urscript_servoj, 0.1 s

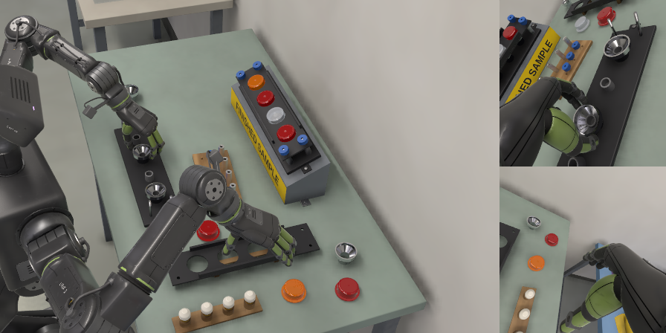R joints 13 114 21 104 -84 90 -133, 371 -456 252, 0 0 -100, 87 -50 0, 96, tips 15 -12 123, 21 106 124, 4 106 125, -13 107 122, -28 104 102. L joints 114 59 -101 132 90 -55 25, 371 118 52, 1 1 -100, -62 79 0, 51, tips 15 -14 125, 24 -80 125, 7 -80 125, -10 -43 56, -22 -42 51. Torso joints 300. Base. Camera -95 -1113 1261, 40 60 -70, 86 -51 5
servoj([0.2355, 1.9973, 0.3580, 1.8187, -1.4689, 1.5737, -2.3252]) # right
rq_move(0) # right
set_thumb([0.015, -0.012, 0.123]) # right
set_index([0.021, 0.106, 0.124]) # right
set_middle([0.004, 0.106, 0.125]) # right
set_ring([-0.013, 0.107, 0.122]) # right
set_little([-0.028, 0.104, 0.102]) # right
servoj([1.9814, 1.0317, -1.7593, 2.3067, 1.5708, -0.9564, 0.4324]) # left
rq_move(119) # left
set_thumb([0.015, -0.014, 0.125]) # left
set_index([0.024, -0.080, 0.125]) # left
set_middle([0.007, -0.080, 0.125]) # left
set_ring([-0.010, -0.043, 0.056]) # left
set_little([-0.022, -0.042, 0.051]) # left
set_torso([0.300])
set_base([0.000, 0.000, 0.0000])

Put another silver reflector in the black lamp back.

servoj([0.2368, 1.9949, 0.3562, 1.8216, -1.4711, 1.5736, -2.3237]) # right
servoj([2.0360, 1.0420, -1.7591, 2.2906, 1.6367, -0.9788, 0.4050]) # left
rq_move(97) # left
set_thumb([0.015, -0.011, 0.125]) # left
set_index([0.024, -0.083, 0.125]) # left
set_middle([0.007, -0.084, 0.125]) # left
set_ring([-0.010, -0.043, 0.059]) # left
set_little([-0.022, -0.041, 0.052]) # left
set_torso([0.301])
set_base([0.000, 0.000, -0.0001])
